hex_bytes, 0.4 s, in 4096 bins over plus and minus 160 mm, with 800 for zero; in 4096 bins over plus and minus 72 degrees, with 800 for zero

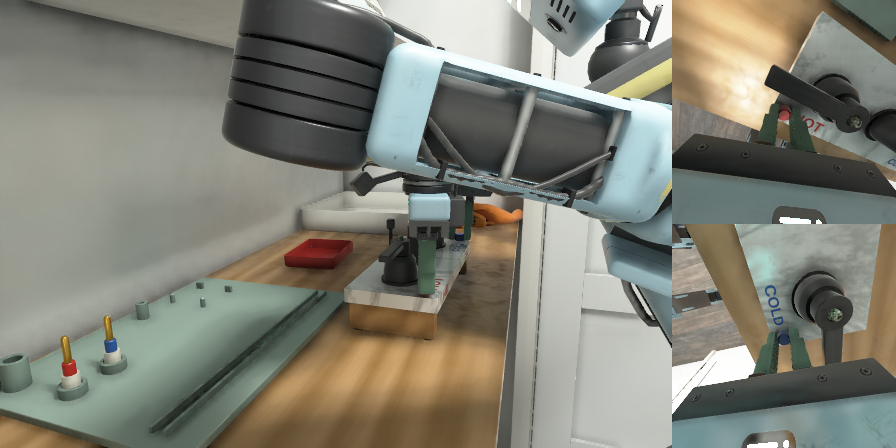R 225 207 848, 1 100 0, -92 1 39, 17. L 113 208 586, -1 100 0, 15 0 99, 17. Base. Camera 287, -1 21 98, 100 3 0

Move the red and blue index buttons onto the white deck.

802802812800800800B587FE80081B800800800B6A800800800
